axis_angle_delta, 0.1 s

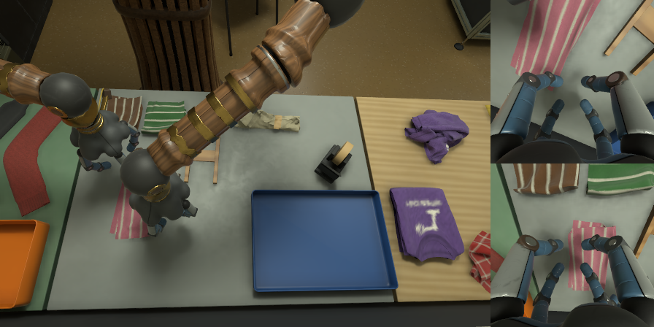R 586 -50 87, 0 -4 -100, 71 70 -2, 56, tips 0 -37 179, 38 0 179, 0 38 179, -38 0 179. L 735 104 84, 0 -7 -100, -97 26 -2, 56, tips 0 37 179, 38 0 179, 0 -38 179, -38 0 179. Base. Camera 890 266 800, -37 7 -93, 1 100 7

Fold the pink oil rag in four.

right position: 2.0 -0.9 -0.7; rotation: 0.99 -0.11 -0.02 1.0; gripper: 5.6; thumb: 0.0 -0.1 0.0; index: 0.1 0.0 0.0; middle: 0.0 0.0 0.0; ring: 0.0 0.0 0.0
left position: -1.6 -0.3 -0.7; rotation: 0.15 -0.03 -0.99 8.4; gripper: 5.6; thumb: 0.0 0.1 0.0; index: 0.0 0.0 0.0; middle: 0.0 0.0 0.0; ring: -0.1 0.0 0.0
base: 0.0 0.0 0.0
